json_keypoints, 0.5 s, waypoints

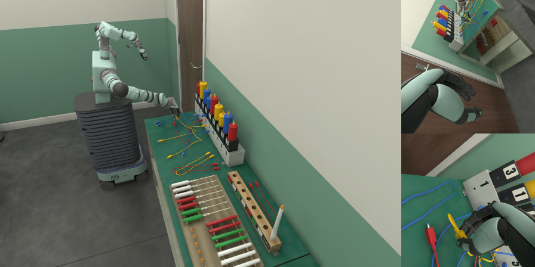R 472 -443 68, 11 -20 -97, 94 33 3, 7, tips 12 29 104, 20 49 105, 5 49 105. L 382 322 238, 18 8 -98, -42 91 0, 21, tips 13 -23 104, 20 -56 105, 6 -56 105. Base. Camera 141 -1955 1076, 26 76 -60, 95 -32 0
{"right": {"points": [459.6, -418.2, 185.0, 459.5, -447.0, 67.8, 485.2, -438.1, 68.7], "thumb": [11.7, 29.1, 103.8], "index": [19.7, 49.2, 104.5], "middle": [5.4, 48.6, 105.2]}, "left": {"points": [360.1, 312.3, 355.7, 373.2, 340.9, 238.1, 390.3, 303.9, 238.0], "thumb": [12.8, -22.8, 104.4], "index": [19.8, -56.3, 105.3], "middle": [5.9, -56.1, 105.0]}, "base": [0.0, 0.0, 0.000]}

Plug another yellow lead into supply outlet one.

{"right": {"points": [484.5, -398.8, 187.2, 496.5, -424.2, 70.1, 511.9, -411.4, 70.6], "thumb": [13.6, 45.5, 97.9], "index": [18.8, 43.4, 102.6], "middle": [4.5, 39.4, 100.6]}, "left": {"points": [360.0, 312.3, 355.7, 373.1, 340.9, 238.1, 390.1, 304.0, 238.0], "thumb": [12.9, -23.2, 104.4], "index": [19.9, -56.0, 105.4], "middle": [5.9, -56.2, 105.0]}, "base": [0.1, 0.0, 0.000]}
